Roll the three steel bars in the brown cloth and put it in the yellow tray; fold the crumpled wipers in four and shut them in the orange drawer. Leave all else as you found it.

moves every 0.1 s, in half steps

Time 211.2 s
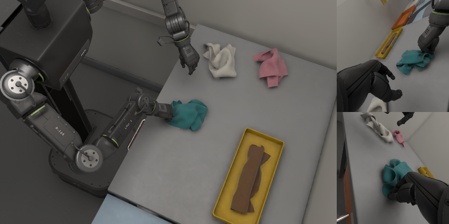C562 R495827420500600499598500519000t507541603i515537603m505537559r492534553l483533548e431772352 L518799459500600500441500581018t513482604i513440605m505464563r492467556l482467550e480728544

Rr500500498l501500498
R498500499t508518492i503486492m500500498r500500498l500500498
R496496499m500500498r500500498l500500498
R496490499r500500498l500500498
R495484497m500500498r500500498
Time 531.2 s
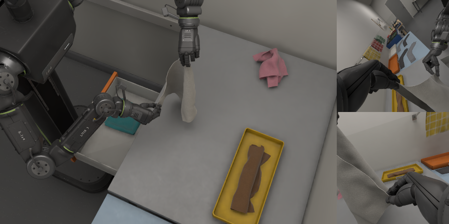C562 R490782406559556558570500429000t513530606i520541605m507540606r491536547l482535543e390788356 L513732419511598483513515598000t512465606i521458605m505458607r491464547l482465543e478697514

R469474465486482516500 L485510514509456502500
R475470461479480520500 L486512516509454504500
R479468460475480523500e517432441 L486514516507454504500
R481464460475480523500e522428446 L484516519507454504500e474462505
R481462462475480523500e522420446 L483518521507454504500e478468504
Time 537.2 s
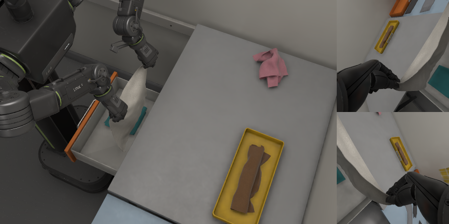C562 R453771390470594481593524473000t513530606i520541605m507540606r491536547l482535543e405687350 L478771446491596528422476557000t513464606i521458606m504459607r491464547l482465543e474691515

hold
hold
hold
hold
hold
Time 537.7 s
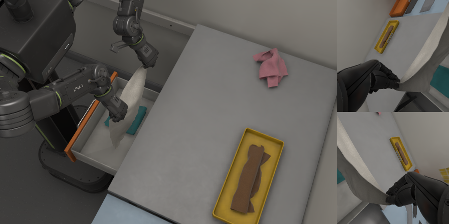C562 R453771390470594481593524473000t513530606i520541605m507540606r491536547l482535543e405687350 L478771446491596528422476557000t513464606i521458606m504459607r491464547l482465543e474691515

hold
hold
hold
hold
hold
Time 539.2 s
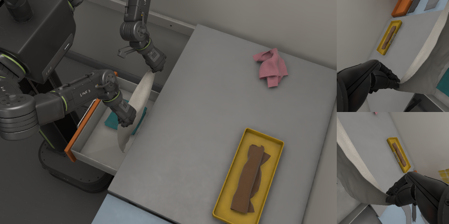C562 R462774385473594481594521473000t513530606i520541605m507540606r491536547l482535543e408690349 L487774441496596528421479558000t513464606i521458606m504459607r491464547l482465543e476694512

R566520469497500490500 L567520471495500491500
R566522469497500488500 L567522471495500489500
R566522469497500488500e525540493 L567522471493500490500
R566522469497500488500e525546491 L566522469493500490500
R566524469497500488500 L568522469493500491500
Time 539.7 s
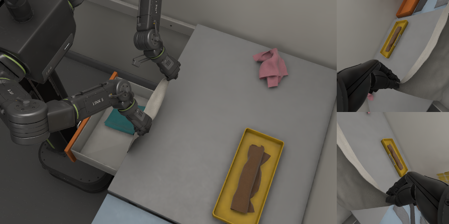C562 R474778380479595479595515472000t513530606i520541605m507540606r491536547l482535543e413696349 L499778436501597525420485559000t513465606i521458606m504459607r491464547l482465543e480700508

R566526469497500490500 L568524469493500491500e520546482
R564528470497500490500e526554495 L567526471493500491500e521550480
R565530472497500490500e526556495 L565530472493500491500
R563532472497500490500 L565532472
R562534470497500490500 L562534470496500493500
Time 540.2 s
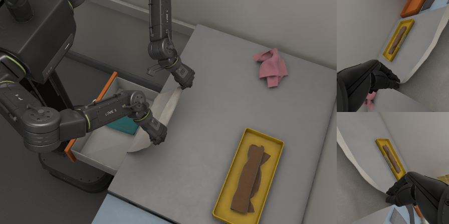C562 R489784373484596477596509472000t513530606i520541605m507540606r491536547l482535543e418705348 L514784429505597522420491559000t513465606i521458606m504459607r491464547l482465543e483708504

R562534470 L562534470496500493500
R562534470498500492500 L562534470494500493500
R563534472498500492500 L563534472494500493500
R563534472497498490500 L563534472494500493500
R563534472497500490500 L563534472493500491500e506534455
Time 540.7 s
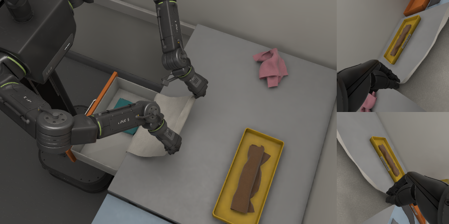C562 R502791367488596476596505472000t513530606i520541605m507540606r491536547l482535543e423713351 L527791424509598519419495559000t513465606i521458606m504459607r491464547l482465543e486715497

R561534473 L560532471e504536455
R554528477498500492500 L553528475496500493500e503534458
R543522482 L540522481e502532468
R526512489 L526512489e500522479
R511506495 L511504495497500497500e501512487
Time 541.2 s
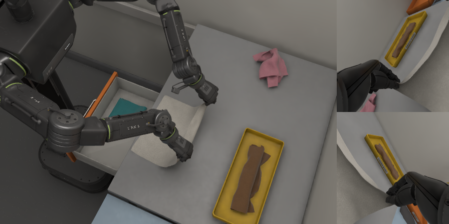C562 R511796363491596475596502472000t513530606i520541605m507540606r491536547l482535543e428720355 L536796419511598517419499559000t513465606i521458606m504459607r491464547l482465543e486721490

hold
hold
R498498501499500498500
hold
hold
R487504506501498496500 L490502507499502496500
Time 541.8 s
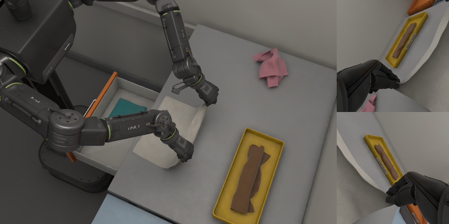C562 R512796363492596475596500472000t513530606i520541605m507540606r491536547l482535543e428721355 L537796419512598517419500559000t513465606i521458606m504459607r491464547l482465543e486721490

R474506511500496494500 L478506512496502495500
R458512520501494487500e471510464 L464512520493502491500
R443516526502492483500 L452518528490502488500
R436520530501492481500 L443522533490502486500
R432522533502492479500 L439524534487504485500e500516554
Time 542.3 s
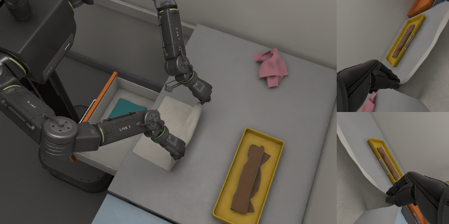C562 R504799366501597475597493476000t513530606i520541605m507540606r491536547l482535543e423722349 L531799423519597512420508560000t513465606i521458606m504459607r491464547l482465543e487722497

R432524533502492479500 L439524534487504485500
R432526533500492479500 L439528534487504483500
R432530533499496480500 L441530533487502483500
R434534533498498478500e483538482 L440534531485502483500
R436536532496500478500 L442534531485502483500
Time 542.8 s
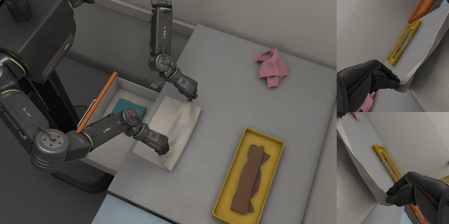C562 R492804373516595475596479480000t513530606i520541605m507540606r491536547l482535543e417728342 L520804429530595504423522560000t513465606i521458606m504459607r491464547l482465543e486728507

R438538530496502476500 L442538531485502483500
R438540530496502478500 L442540531484502481500
R438540530496502478500 L444542530486502481500e486568539
R439544527497502480500 L443544528487502483500e484568533
R442548529497500480500e484576500 L445546528487502485500e480574533
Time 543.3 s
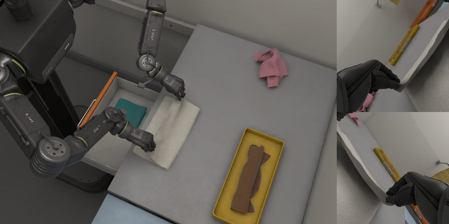C562 R482811378528592472592465479000t513530606i520541605m507540606r491536547l482535543e415738341 L510811434540592495427535559000t513465606i521458606m504459607r491464547l482465543e484740514

R446550530497500482500e445622490 L447550527488502487500e476576532
R449550527498500484500e403660487 L449550527490500488500e471578531
R455544517496502487500e396650493 L456544522491500490500e472568526
R462536506497502488500e415610501 L466536518493500491500e476554519
R473524501e449562504 L476522511
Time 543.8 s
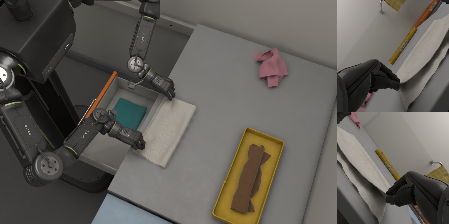C562 R473820383538588471587456480000t513530606i520541605m507540606r491536547l482535543e401762340 L501820438547587488431545556000t513465606i521458606m504459607r491464547l482465543e479753520

hold
L495504504
hold
hold
hold
R498498501
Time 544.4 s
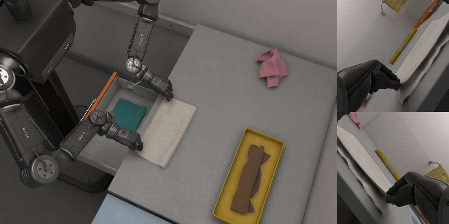C562 R471822383540587470586453480000t513530606i520541605m507540606r491536547l482535543e398766340 L499822439549586487432547556000t513465606i521458606m504459607r491464547l482465543e478755521

R498500501 L498500501
R498504501 L499504502
R496510501e490512503 L497510503
Re490512503
hold
hold
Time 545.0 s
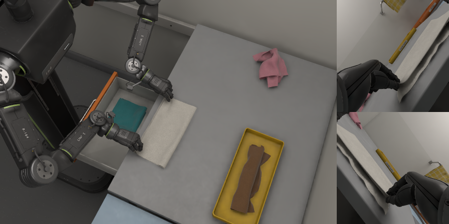C562 R470824383540587470586454480000t513530606i520541605m507540606r491536547l482535543e397767340 L499824440549586487432547556000t513465606i521458606m504459607r491464547l482465543e478756521

hold
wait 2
Rt501512496i499497499m498496497l500500501 Lt500488496i498505498m500505497r500500501
Rt500503498i500507501m500506499r501498502l500500502 Lt500499499i499496500m501495499r500501503l501501502
Rt500492499i501516501m500516500r501499505l501498505 Lt499512499i500485501m501484499r500502507l501501504
Rt500488499i501519500m500519499r500498507l501498506 Lt499517498i500482500m501481499r500501505l501502506
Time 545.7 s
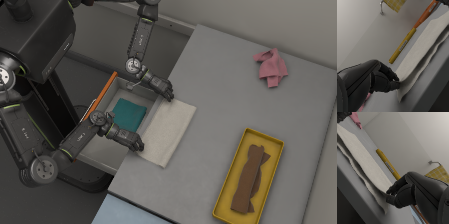C562 R470824383540587470586453480002t513531605i520545607m506545605r492534549l482535545e397767340 L499824440549586487432547556000t514466605i521454606m505454606r491465550l482466545e478756521

Rt500486500i500517500m499516500r500499506 Lt499518498i500484499m500483499
Rt500492500i499509499l500499503 Lt500510499i499492499m500492500r500500502
Rm499503500 Lt500504500
Rr500500501l500500501 Li499500500r500500502l500500501
Lm500501500
Lr500500501l500500501
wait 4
R496498501
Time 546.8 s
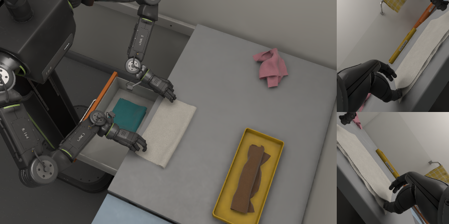C562 R470824383540587470586453480030t513518605i520561605m505561605r492533555l482533550e397767340 L499824440549586487432547556030t513482604i520439605m505439605r491466555l482467550e478756521

R494496502e492506500 L496496501
R490492503e485508498 L493492504
R488486503502498501500e478508496 L489486505501500502500e495500512
R488482501504498501500e477504492 L488482508e492502517
R486480502507496502500e475502490 L488480508503500503500e491502521
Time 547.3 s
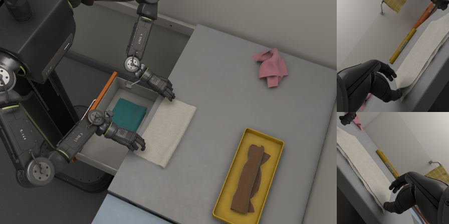C562 R469822384539587471587454480030t513518605i520561605m505561605r492533555l482533550e394768340 L498822441548587487431546556030t513482604i520439605m505439605r491466555l482467550e477756522

R486478502506496500500e474500489 L490478507e493500519
R486480502507496502500e475500490 L490480507
R488480503506496500500e479500491 L490480507502500501500
R490484503506498500500 L491484505
R492488502504498501500 L492488502501500502500
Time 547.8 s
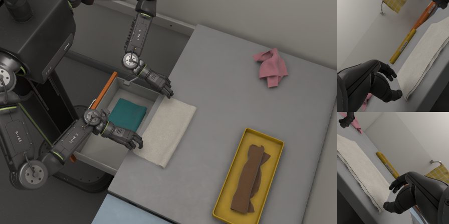C562 R467818384539589476587456480030t513518605i520561605m505561605r492533555l482533550e389768338 L496818442547588489431544557030t513482604i520439605m505439605r491466555l482467550e476755525

hold
hold
hold
R501496502502496501500t500498500i500502500m500502500 L502496499501504504500t500503500i500497500m500497500
R502494501505492505500t500492500i500508500m500508500 L507492496504510507500t500509500i500491500m500491500
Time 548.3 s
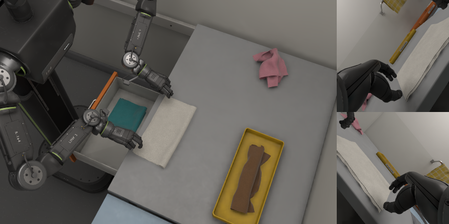C562 R466818384539589478588457480032t513517605i520562605m505562605r492533555l482533550e389768337 L496818442545588489431543558033t513483604i520438605m505438605r491466555l482467550e476755526

R507490502509484510500t500487500i500513500m500513500 L514488492506520515500t500513500i500487500m500486500
R509488502514478515500t500488500 L520484488508528521500t500511500i500489500
R511488503517474518500i500507500m500507500 L522482483507534525500
R512488505517472518500 L524480481507536527500
R513488511517472516500 L525482477507538525500e515440496
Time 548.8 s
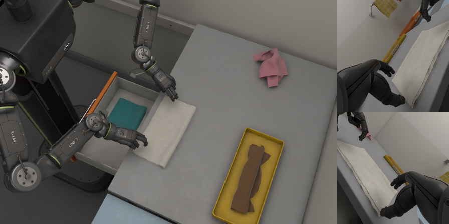C562 R468816385532594491594468491057t513504605i520574606m505574605r492533555l482533550e388762334 L500816439530594486438530572057t513496604i520426605m505425605r491466555l482467550e478747529

R514490515513470517500 L524484473508538523500
R515492517508466514500 L524488468507540519500
R514496519504462513500 L523492463508542514500
R514498521501460510500 L523494456508544512500
R513500523499460511500 L522496452507544510500
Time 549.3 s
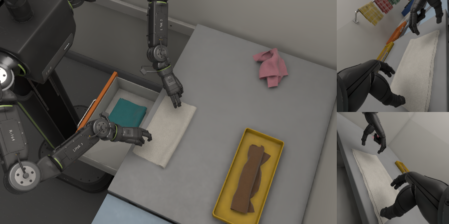C562 R471816389523597502596477512058t513504605i520574606m505574605r492533555l482533550e390755332 L504814432515598486458519589058t513496604i520426605m505425605r491466555l482467550e482736523

R513500525497460511500e542458501 L522498452507544509500
R516500527497458511500 L522500450507544509500
R516502527497460511500 L522500450507542509500
R516502529499458511500 L522498450507542509500
R516502529499460511500 L520498451508542506500
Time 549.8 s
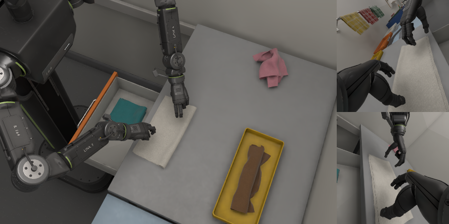C562 R474816394515599505592484536058t513504605i520574606m505574605r492533555l482533550e399747333 L508815423505599487482514597058t513496604i520426605m505425605r491466555l482467550e486724504

R517502531497458511500 L515500450508544506500e499480390
R520504534496458509500 L509502452509542504500e496502404
R521504538494456508500 L502508454509540502500e494516417
R522506542494456508500 L496512455510538499500e492526427
R521506540493458506500 L493510454508536498500e491530430
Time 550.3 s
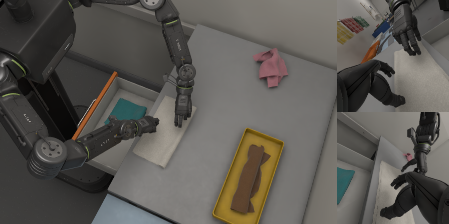C562 R478818401507600506578491562058t513504605i520574606m505574605r492533555l482533550e414734340 L510816413499600492510508599058t513496604i520426605m505425605r491466555l482467550e486723485

R520506534493462506500 L493510460508532498500e490532443
R520502526492468502500 L493508467506528498500e492534455
R519500522494472502500e564440588 L492506471506524498500e494530462
R515500523494472502500e545476564 L492508471506524498500e492536463
R514506529493466506500e536496556 L490510463506528498500e485546452
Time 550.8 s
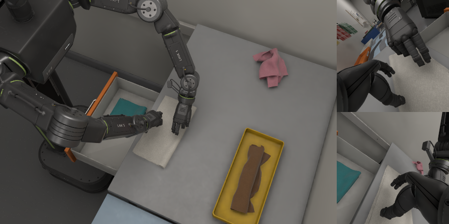C562 R482819407504600504560495580058t513504605i520574606m505574605r492533555l482533550e429719357 L508818406499600497531503595058t513496604i520426605m505425605r491466555l482467550e484728476

R513508532492464508500e536506554 L491512461506530498500e482552449
R512510528494468508500 L492510465506528498500e479550454
R510506522495476505500 L493506475503520497500
hold
R500500508498494501500 L495500495
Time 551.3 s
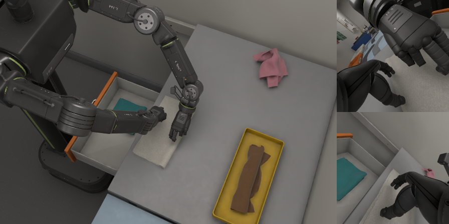C562 R485820411499600501545500589058t513504605i520574606m505574605r492533555l482533550e434720365 L508820400500600500545500589058t513496604i520426605m505425605r491466555l482467550e481736468

hold
hold
R498498501
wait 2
R498502501 L498502501
R498508501 L498508501
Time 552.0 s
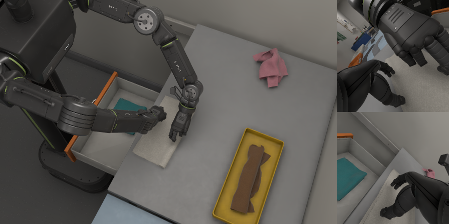C562 R485820412499600500545500589058t513504605i520574606m505574605r492533555l482533550e435720366 L508820400500600500545500589058t513496604i520426605m505425605r491466555l482467550e481736468

R498516501e501524496 L496516501
R498522501e500532494 L496522501e495534495
R498528501 L496528501e493542496
R498528501 L498528501e491544496
R498524501 L497524503e493540496
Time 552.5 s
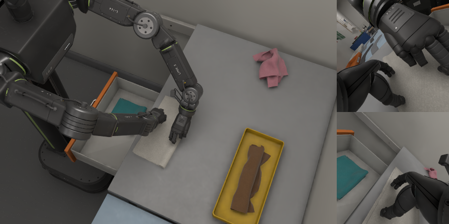C562 R485825412499600500545500589058t513504605i520574606m505574605r492533555l482533550e435725365 L508825400500600500545500589058t513496604i520426605m505425605r491466555l482467550e480741468

R498518501 L497518503500500500500e493532496
hold
hold
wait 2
Rt500502500i500499500m500497500 Lt500496500i500503500m500503500
Rt500504500i500496500m500495500 Lt500494500i500506500m500505500
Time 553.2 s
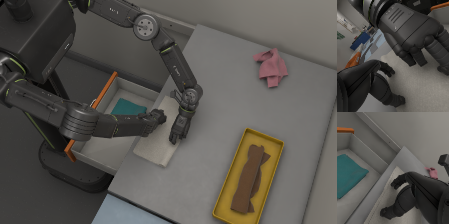C562 R485827412500600500545500589058t512504605i520574606m505574605r492533555l482533550e435727365 L508827400500600499545501589058t513496604i520426605m505425605r491466555l482467550e480744468

hold
Rt500504500i500496500m500495500 Lt500495500i500505500m500505500
Rt500504500i500496500m500495500 Lt500495500i500505500m500505500
Rt500504500i500496500m500495500 Lt500495500i500505500m500505500
Rt500504500i500496500m500495500 Li500505500m500505500
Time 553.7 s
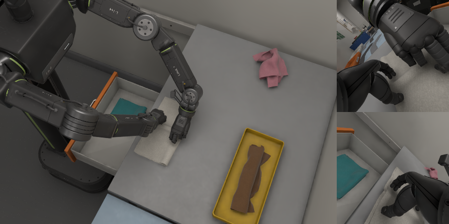C562 R485827412500600500545500589048t512508605i519569606m505568605r492533555l482533550e435727365 L507827400500600500545500589043t512489604i520433605m505433605r491466555l482467550e480744468

Rt500504500i500495500m500495500 Lt500496500i500505500m500505500
Rt500504500i500495500m500495500 Lt500496500i500505500m500504500
Rt500504500i500495500m500495500 Lt500496500i500505500m500504500
Rt500504500i500495500m500495500 Lt500496500i500505500m500504500
Rt500505500i500495500m500495500 Lt500496500i500505500m500504500
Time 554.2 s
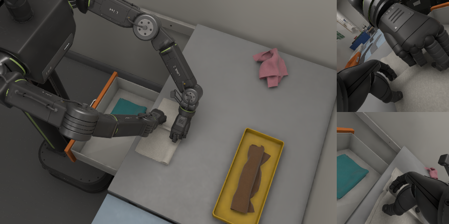C562 R485827412500600500545500589037t512512605i519563606m505561605r492533555l482533550e435727365 L508827400500600500545500589033t512485604i520440605m505439605r491466555l482467550e480744468

Rt500505500i500495500m500495500 Lt500496500i500505500m500504500
Rt500505500i500495500m500495500 Lt500495500i500505500m500504500
Rt500505500i500494500m500495500 Lt500495500i500505500m500504501
Rt500505500i500494500m500495500 Lt500495500i500505500m500504501
Rt500506500i500494500m500495500 Lt500495500i500505500m500504500
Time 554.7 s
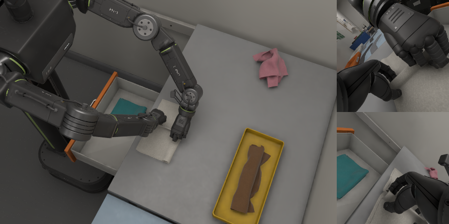C562 R485827412500600500545500589025t512518605i519556606m505555605r492533555l482533550e435727365 L507827400500600500545500589023t512480605i520445605m505445605r491466555l482467550e480744468

Rt500506500i500494500m500495500 Lt500495500i500506500m500505500
Rt500506500i500494500m500495500 Lt500495500i500506500m500505500
Rt500506500i500494500m500495500 Lt500495500i500506500m500505500
Rt500506500i500494500m500495500 Lt500494500i500506500m500505500
Rt500506500i500494500m500495500 Lt500494500i500506500m500505500
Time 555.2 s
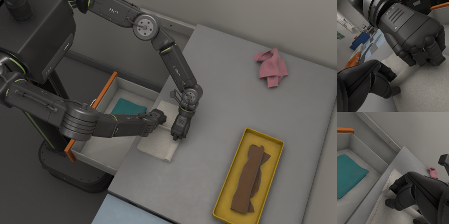C562 R485827412500600500545500589008t512526605i520546606m505547606r492533555l482533550e435727365 L507827400500600500545500589007t512473605i520454606m505452605r491466555l482467550e480744468

Rt500507500i500494499m500494500 Lt500494500i500506499m500505500
Rt500507499i500494498m500494499 Lt500493499i500506498m500505500
Rt500508499i500495498m500494499 Lt500492499m500505500
Rt501507498i499497499m500497498 Lt500497499i499503499m500506500
Rt501512496i498496498m499495497r500501499l500500499 Lt500492498i498504499m500502499
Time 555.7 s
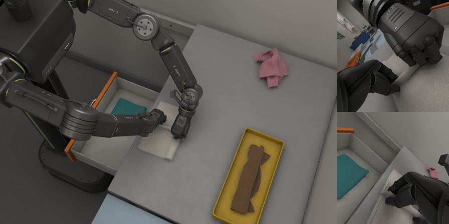C562 R485827412500600500545500589002t512528606i521542605m506543606r492533555l482533550e435727365 L507826400500600500545500589001t513471606i522457606m506458606r491466555l482467550e480744468

Rt501517495i497493498m499493496r500500497l501500498 Lt501487496i497506498m499504497r500500498l500500498
Lt501482494i497508497m499505496
Rt502516495r500500498l501500498 Li497508497r500500497l501500498
Rr500500498l501500498 Ll501499498
Rr500500498 Lr500500498
R498504501r500500498l500500498 Lr500500498l500500498
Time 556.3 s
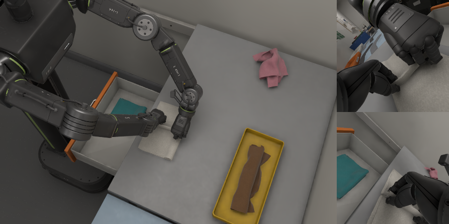C562 R485827412500600500545500589001t512529605i520542606m505544606r492534551l483533546e435727365 L507827400500600500545500589000t513471605i521458605m506458605r491466551l482467546e480744468

Rr500500498l500500498 Lr500500498l500500498
Rr500500498 Lr500500498
Rr500500498l500500498 Lr500500498l500500498
Rr500501498 Lr500499498l500499498
Rl500501499 Lr500499498
Rl500501499
Rr499501499 Lr500499499l500499499
Rl500501499 Lr500499499
hold
Rr500501499
hold
R498502501
R498494501r500501500e496502493 L499494502
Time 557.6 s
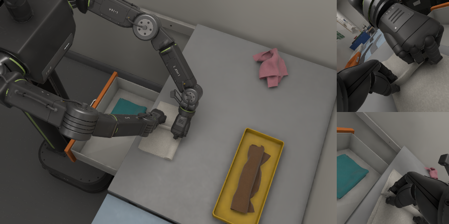C562 R485827412500600500545500589001t512529605i520542606m505544606r492536547l482535543e435727365 L507827400500600500545500589000t513471605i521458605m506458605r492464547l482465543e480744468

R498482501e495496491 L499482502
R498464501i498492497e492480488 L499464502e510478514
R496446501e490464488 L496446501e514470521
R496428501e488452487 L494428502e516462529
R494418502m499492496e483446484 L494418502e515462531
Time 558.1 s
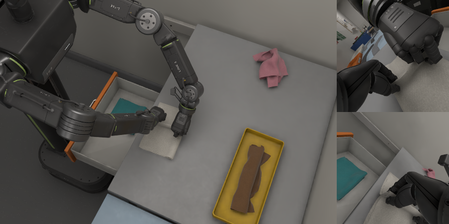C562 R485820412500600500545500589001t512529606i520542605m505544606r492536547l482535543e433722362 L507820400500600500545500589000t513471605i521458605m506457606r492464547l482465543e482739471

R494410500e479440483 L494408500e513458534
R494404500e476438482 L494402500e515454533
R494398500e472436483 L494398500
R491398498 L492396500
R485404498 L484402500
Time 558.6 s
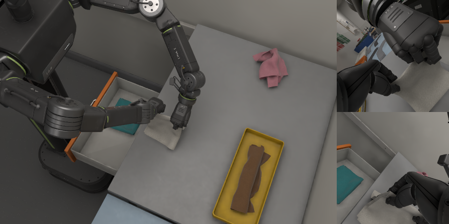C562 R484801411500600500545500589001t512529606i520542605m505543606r492536547l482535543e428709359 L507802400500600500545500589000t513471605i521458605m506457606r492464547l482465543e485728478

R472414497 L473412499
R453438494 L453436496
R431460492500498500500 L432458494
R412480489 L412480491501498502500
R403490487500496500500 L402490490
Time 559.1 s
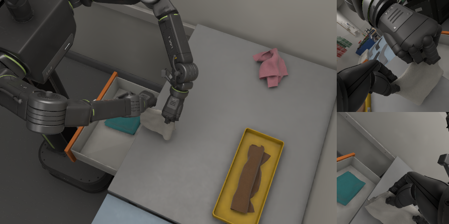C562 R475790410500600500545500589001t512529606i520542605m505543606r492536547l482535543e421697356 L498790399500600500545500589000t513471605i521458605m506457606r492464547l482465543e484717482

R397496487 L398496491500498500500
R395498488 L396498492500498500500
R395500488501498502500e451482466 L396500492
R395500488e444496455 L396498492501498502500
R395498490501496502500e436512443 L395500490
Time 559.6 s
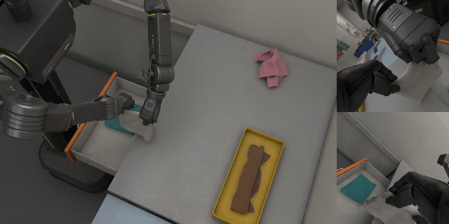C562 R455789407500600500543500590001t512529606i520542605m505543606r492536547l482535543e411692349 L478789397500600500543500590000t513471605i521459605m506457606r492464547l482465543e482708480

R393498490e427526431 L395498490500498500500
R395498490e422536428 L395500490500498500500
R397502489498498501500e417548425 L398502491500498500500
R405512487498498501500e412574423 L404512489
R415526484e405608419 L413526487500498500500
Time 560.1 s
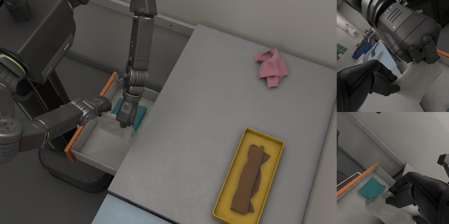C562 R435789405500600500541500591001t512529606i520542605m505543606r492536547l482535543e395698336 L458790394500600500542500591000t513471605i521458605m506457606r492464547l482465543e476698471

R428548480e409626426 L428546479
R439566475e420626445 L439564473
R448578471e424612459 L448576471
R452584470e430600474 L453582472
R454586469e428592480 L455584471
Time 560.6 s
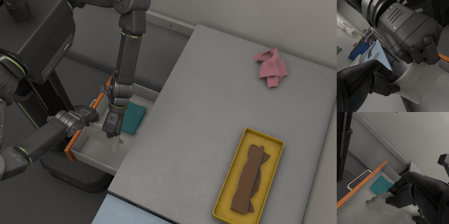C562 R423801399500600500541500591001t512529606i520542605m505543606r492536547l482535543e379721325 L446802389500600500541499591000t513471605i521459605m506457606r492464547l482465543e470702457

R453584472e431582490 L455584471e482544449
R458572474e441564496 L460572474
R467556480e452548499 L467556480
R480536489 L480536489
hold
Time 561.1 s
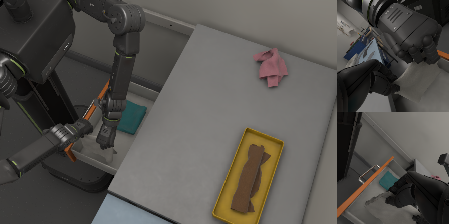C562 R416814395500600500541500591001t512529606i520542605m505543606r492536547l482535543e367734324 L439815384500600500541499591000t513471605i521459605m506457606r492464547l482465543e466712446

R496506501
hold
hold
hold
hold
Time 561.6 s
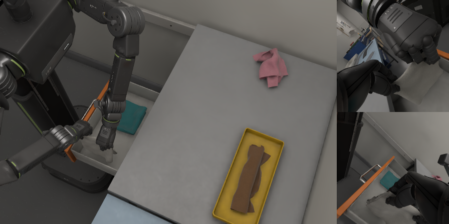C562 R415816394500600500541500591001t512529606i520542605m505543606r492536547l482535543e367735324 L439816384500600500541500591000t512471605i521459605m506457606r492464547l482465543e466713446

hold
L501498504
hold
R499500504
hold
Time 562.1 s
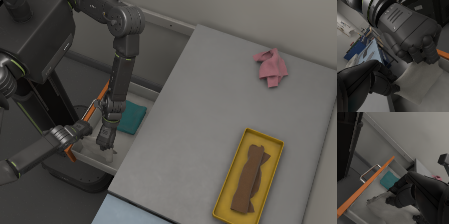C562 R415816394500600500541500591001t512529606i520542605m505543606r492536547l482535543e367735324 L439816384500600500541500591000t513471605i521458605m506457606r492464547l482465543e466713446

hold
hold
hold
R498506501495500504500 L498508501495500504500
R496518499487500506500 L495518497487500506500
